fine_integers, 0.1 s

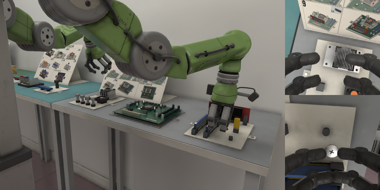R 431 -318 921, 0 7 -100, -100 -9 -1, 14, tips 18 -15 131, 18 14 130, -18 6 129, -18 -6 129. L 566 335 1021, 42 8 -90, 18 -98 0, 33, tips 18 24 131, 18 -25 131, -18 -24 131, -18 24 131. Base. Camera -232 -488 1192, 79 56 -25, 58 -82 1
43132,-31791,92083,-22771,20897,711,1368,1842,-1519,13051,1842,1450,13047,-1842,612,12946,-1842,-609,12946,56598,33539,102145,-30129,-2651,-6750,3315,1843,2430,13102,1842,-2486,13065,-1842,-2433,13083,-1842,2450,13058,0,0,0

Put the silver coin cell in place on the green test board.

43286,-29135,95547,-23112,20535,736,0,1842,-1140,12854,1842,855,12773,-1842,207,12707,-1842,-204,12708,56591,33552,102142,-30131,-2651,-6751,3326,1843,2435,13101,1842,-2524,13086,-1842,-2359,13127,-1842,2392,13089,6,10,2
